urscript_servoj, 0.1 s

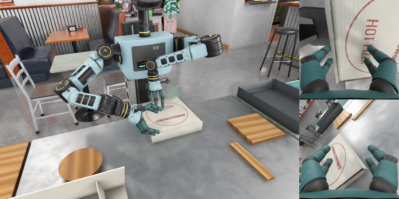R joints 41 57 -45 106 -67 55 -108, 486 -106 123, 15 86 -49, 72 -43 -54, 87, tips 18 -52 131, 19 51 131, -19 52 131, -19 -52 131. L joints 102 7 -104 131 -97 78 124, 250 -18 64, 17 1 -99, 99 0 17, 83, tips 19 50 130, 19 -50 131, -19 -50 131, -19 48 131. Torso joints 632. Base. Camera 1126 -334 622, -83 26 -50, 33 94 -5
servoj([0.7076, 1.0001, -0.7858, 1.8468, -1.1677, 0.9619, -1.8842]) # right
rq_move(57) # right
set_thumb([0.018, -0.052, 0.131]) # right
set_index([0.019, 0.051, 0.131]) # right
set_middle([-0.019, 0.052, 0.131]) # right
set_ring([-0.019, -0.052, 0.131]) # right
servoj([1.7827, 0.1241, -1.8175, 2.2867, -1.6994, 1.3680, 2.1714]) # left
rq_move(65) # left
set_thumb([0.019, 0.050, 0.130]) # left
set_index([0.019, -0.050, 0.131]) # left
set_middle([-0.019, -0.050, 0.131]) # left
set_ring([-0.019, 0.048, 0.131]) # left
set_torso([0.632])
set_base([0.000, 0.000, 0.0000])

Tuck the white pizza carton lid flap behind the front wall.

servoj([0.7073, 1.1085, -0.6997, 1.8645, -1.0516, 1.0412, -1.9121]) # right
rq_move(56) # right
set_index([0.019, 0.052, 0.131]) # right
set_ring([-0.019, -0.051, 0.131]) # right
servoj([1.8044, 0.1129, -1.8418, 2.2885, -1.7582, 1.3766, 2.1963]) # left
rq_move(70) # left
set_thumb([0.019, 0.049, 0.131]) # left
set_index([0.019, -0.048, 0.131]) # left
set_middle([-0.019, -0.049, 0.131]) # left
set_base([0.000, 0.000, 0.0004])
